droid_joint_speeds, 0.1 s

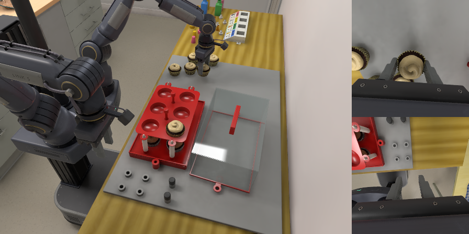R joints -8 1 -10 90 -20 88 -2, 381 -326 263, 0 0 -100, 0 -100 0, 36. L joints 2 35 -15 78 -12 63 -25, 531 351 74, 1 0 -100, -27 -96 0, 57. Torso joints 510. Base. Camera 665 -670 800, -18 67 -72, 97 26 0

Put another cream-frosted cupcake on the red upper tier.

[0.00, 0.00, 0.00, 0.00, 0.00, 0.00, 0.00, 0.67, -0.49, -0.29, 0.02, 0.32, -0.10, 0.15, 0.49, 0.47, 0.000, 0.000, 0.000, 0.00]
